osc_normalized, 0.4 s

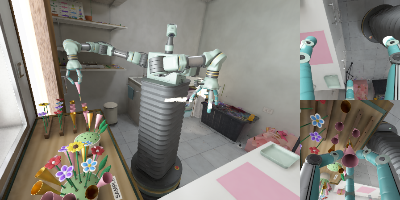R 549 -406 318, 0 17 -99, -86 50 9, 31, tips 0 -24 146, 20 11 146, -20 12 146. L 255 400 325, 0 0 -100, 0 -100 0, 142, tips 0 82 147, 71 -41 147, -71 -41 147. Base. Camera 1004 574 591, -75 -55 -36, -61 79 8

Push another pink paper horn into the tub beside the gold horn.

[0.296, 0.460, -0.132, 0.227, 0.021, -0.166, 0.77, 0.000, 0.000, 0.000, 0.000, 0.000, 0.000, 0.000, 0.000, 0.000, 0.000, 0.000, 0.000, 0.000, 0.000, 0.000, -1.00, 0.000, 0.000, 0.000, 0.000, 0.000, 0.000, 0.000, 0.000, 0.000, 0.000, 0.000, 0.000]
